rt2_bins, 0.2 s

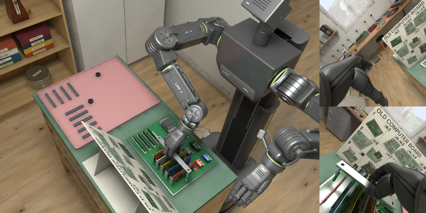R 502 61 127, 2 0 -100, 100 -2 2, 15, tips 13 25 105, 20 52 106, 5 53 105, -8 35 50, -18 34 45. L 500 365 340, 0 0 -100, -100 0 0, 81, tips 13 10 103, 18 -89 104, 3 -90 105, -11 -90 102, -24 -88 86. Base. Camera 970 502 1202, -41 -48 -78, -79 61 4

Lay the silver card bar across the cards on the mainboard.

0 128 127 125 128 128 127 254 128 128 128 128 128 128 128 128 128 128 128 128 128 128 128 128 128 128 128 128 128 0 128 128 128 128 128 128 128 128 128 128 128 128 128 128 128 128 128 128
